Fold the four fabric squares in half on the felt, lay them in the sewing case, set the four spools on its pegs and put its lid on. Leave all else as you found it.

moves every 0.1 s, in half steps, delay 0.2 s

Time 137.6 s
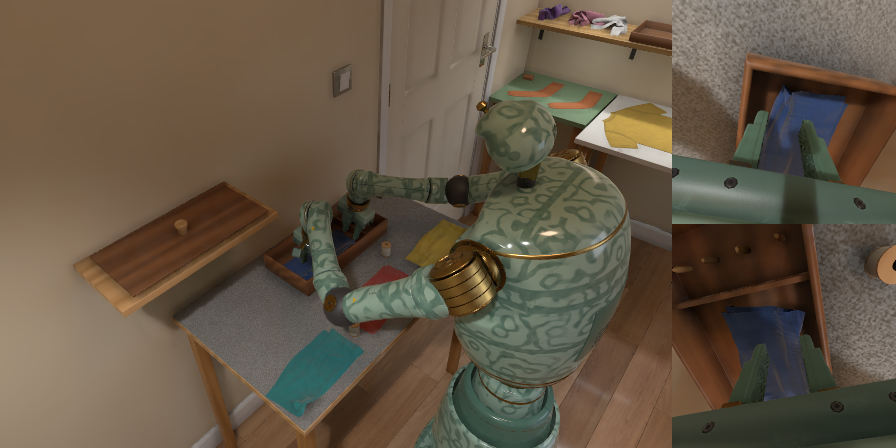C539 R509761555485598513572519434041e588719551 L476760521485598513427480565040e501723445

R509482491
hold
L500500500
hold
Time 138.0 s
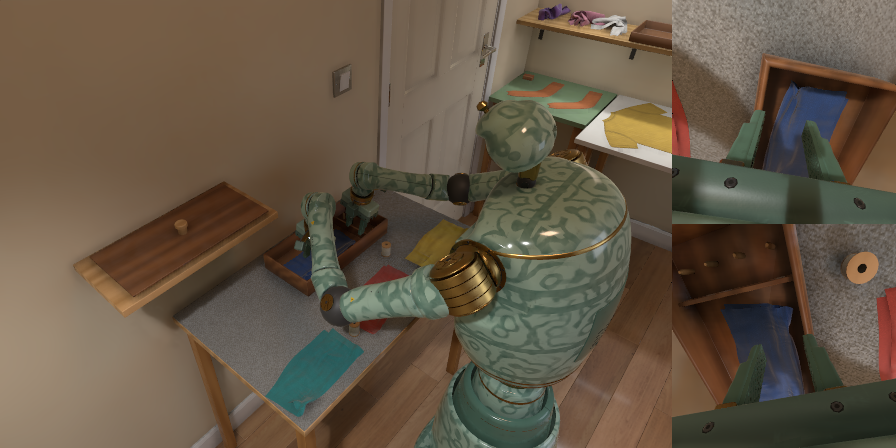C539 R511756552487598512573518434040e589718552 L478755519487598512427482566040e500722444

R509498491499498498500 L510498490499500498500
R527500474495496496500e515508510 L532498471495498496500
R542502461494496494500 L548500455494496494500
R548502455493496492500 L553502450493494492500e495512462
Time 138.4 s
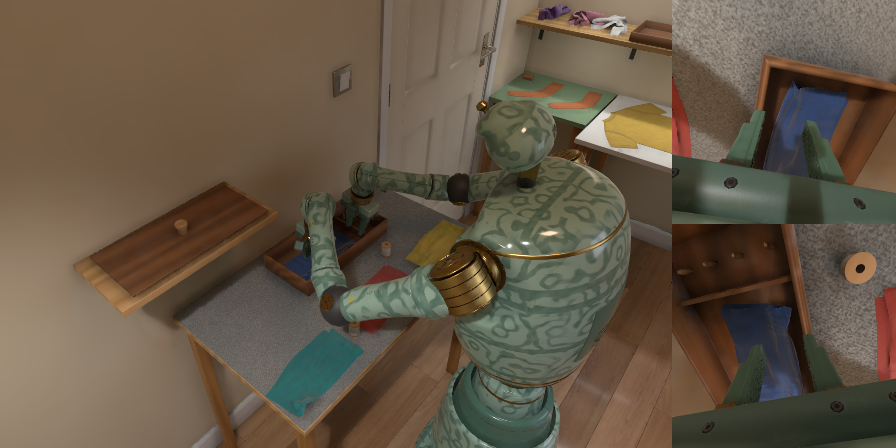C539 R513756551488599511574516434040e590719553 L480755517488599511426484566040e499722442

R547502453493494492500 L552502449493494492500e493506463
R547504456495494491500 L552504449493496492500e489500460
R547504456496496493503 L554504449494496494503e487498459
R547504456494498494500 L554504449494496494500e489496460
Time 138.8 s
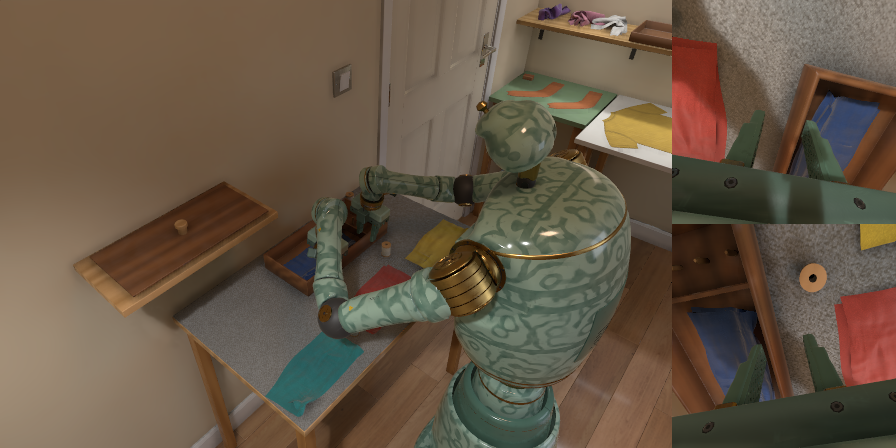C539 R522756542492599506577510437040e595722555 L491755507492599507423490563040e498724434

R548506455494496494500 L552506449494496494500e490496462
R548508455497496495500 L552506449496496493500e492498461
R548512455497498495500 L553510448497496495500e495502462
R548514455495498496500 L553514448495496496500e500504463
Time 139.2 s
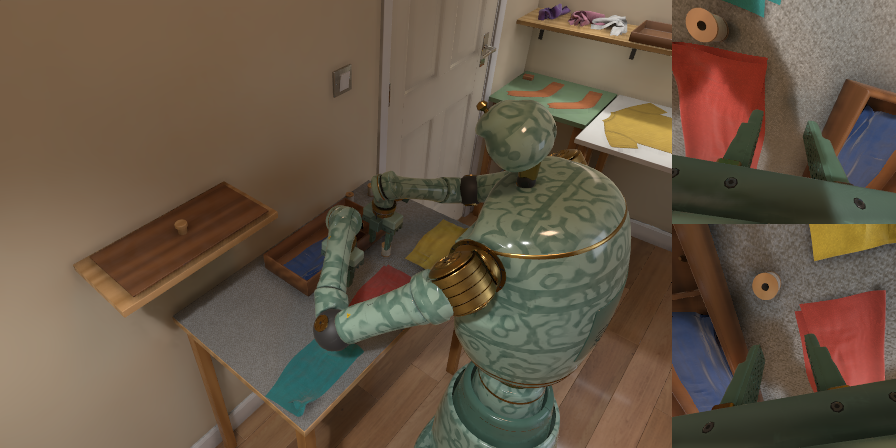C539 R532757533496600503579506439043e599723557 L502757497496600503421495561043e496724425

R548518455495498496500 L553516450495496496500
R549522452497498495500 L553518450497496495500
R547524453498498496500 L552522449498496496500
R548524455499498498500e521524493 L552524449
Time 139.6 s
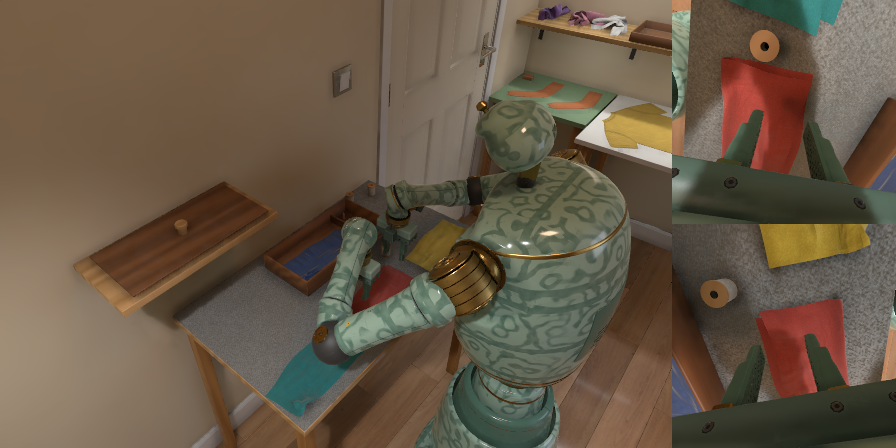C539 R543761523498600501580502440043e604726558 L513760486499600501419498559043e496725417

R540520464499498498500 L544520460497498499500
R519510480 L522510478
R504502495
hold
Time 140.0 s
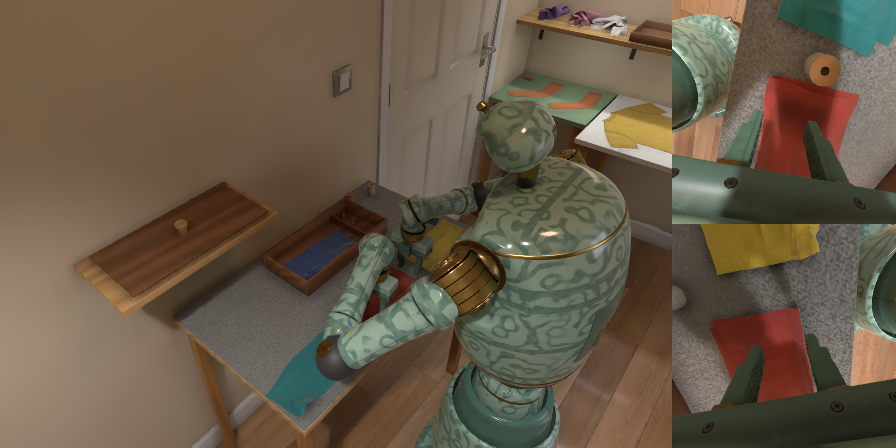C539 R551765515499600501581501441043e607729557 L523764477499600500418499558043e498727411

hold
R502524499501500502497 L502522499503500501497e523524487
R502546499502502504500 L503544496504500503500e540540478
R502548499504502503500 L504548495502500504500
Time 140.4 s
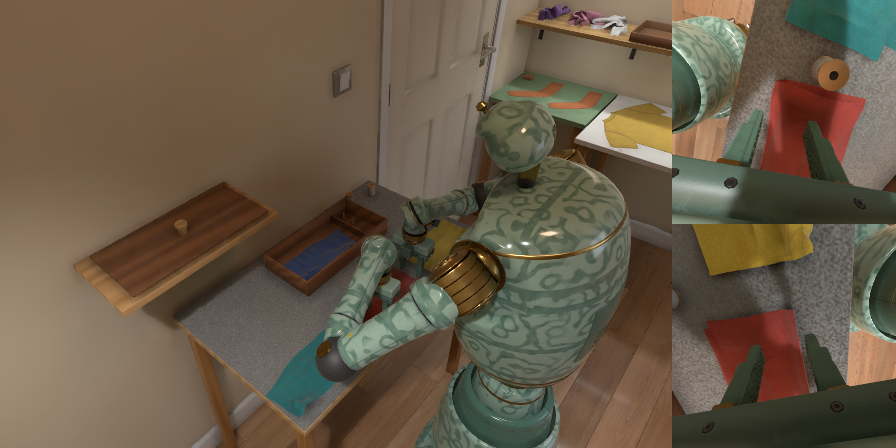C539 R551766515499600500581501441043e608731556 L523765477499600500418499557043e500729410

R500538500504502503500 L503538496502500504500
R500530500 L502530499
R502522499 L500522500
R501514502 L500514500
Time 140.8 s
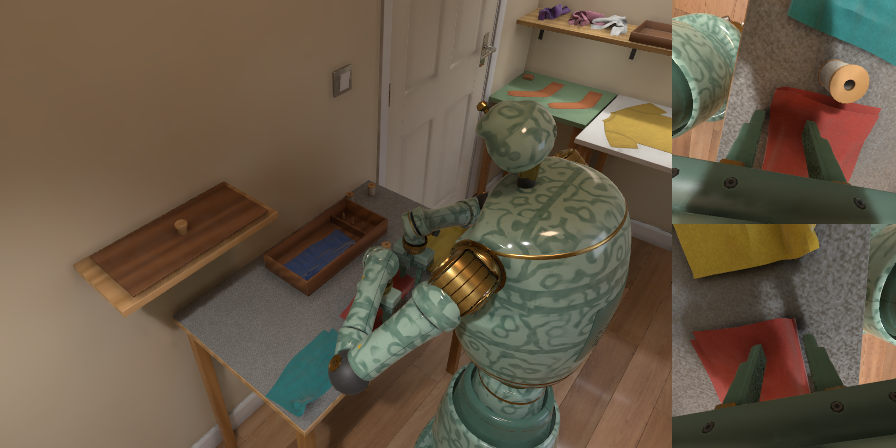C539 R552776515498600502580503440040e612737551 L523775476498600502418497557040e506735407

R500510500 L502510499
hold
hold
L500500500
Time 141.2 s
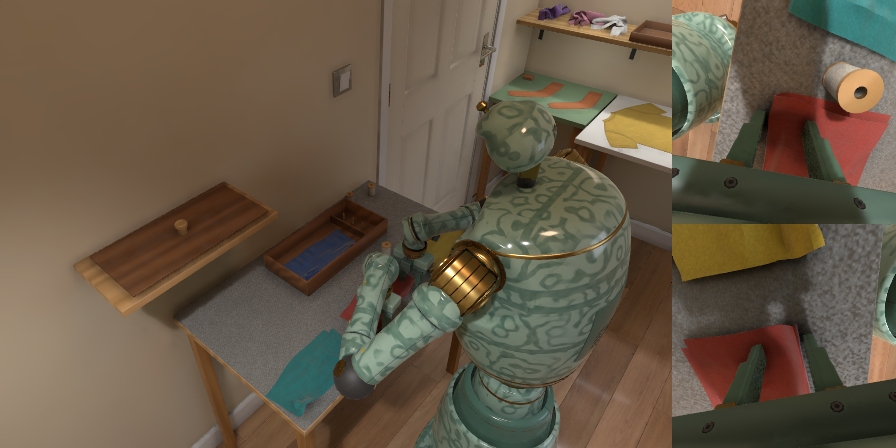C539 R552778515498600502580503439040e613738550 L523778476498600502418497557040e508736406

hold
hold
L500500500
L500502500
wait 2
R498502501498500501495 L498502501500500500494
R496502502 L496502502
R496502502500500500495 L495502503
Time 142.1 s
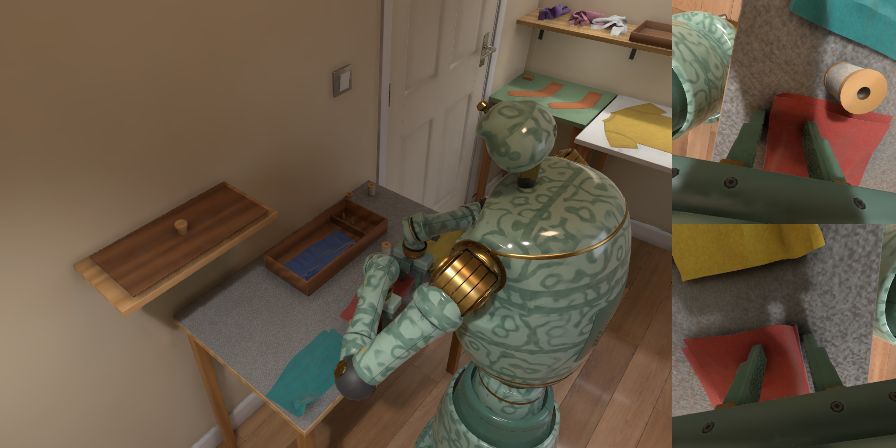C539 R552778515498600502580503440040e614738550 L523778476497600502418497557040e508736406

R495502503 L493502504499500498500
R495502503499500498495 L493502504
R494502506 L495502503499500498495
R496502505497500499495 L493502504
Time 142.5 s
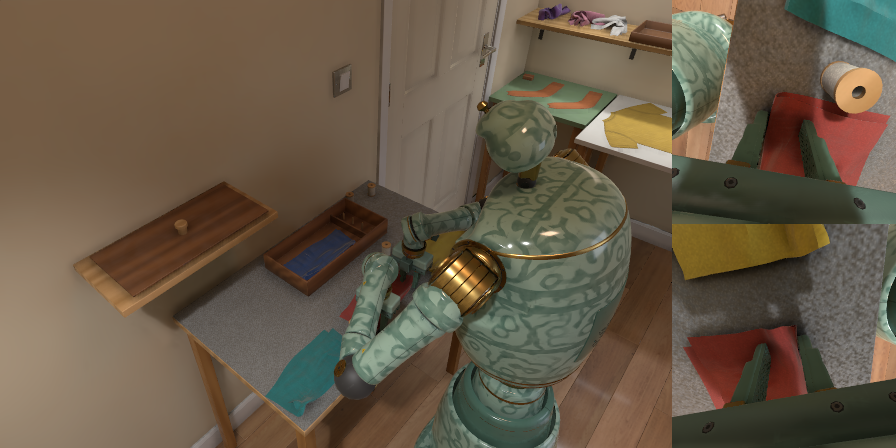C539 R551778515497600502580503440026e613738550 L522778477498600502418497557034e507736407

R494502506 L493502504499500498495
R494502506499500498495 L491502505
R492502507499500498500 L491502505499500498495
R494502506499500498496 L492502507497500499500
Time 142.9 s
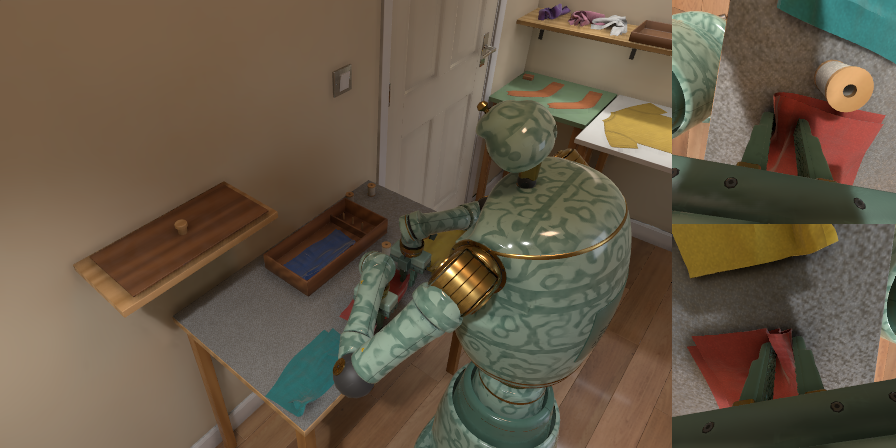C539 R550778516498600501580502440015e612737550 L521778478499600501418498558023e507735407

R496500505499500498500 L495502503497500499495
R497498504499500498497 L496500502499500498500
R498498501 L498498501499500498496
R500496500 L500496500
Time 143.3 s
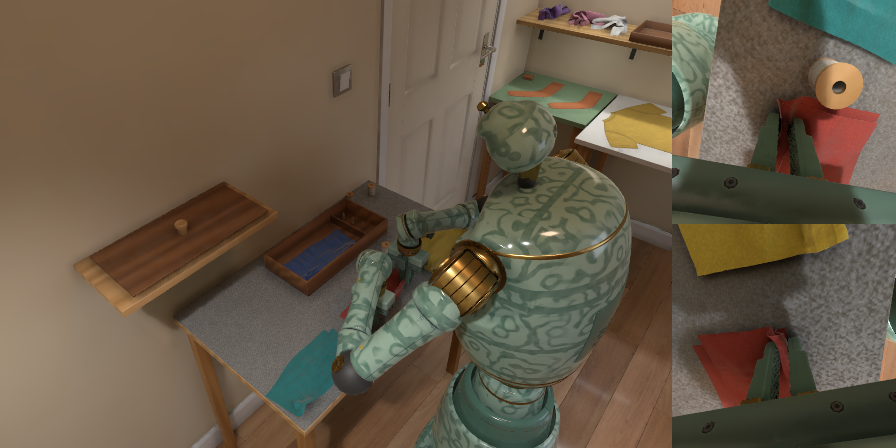C539 R549778517500600500580501440010e611737551 L520778479500600500418500558012e506735409

R500494500 L502496499500500500497
R500496500500500500497 L500496500
Re502504495
R500498500500500500497
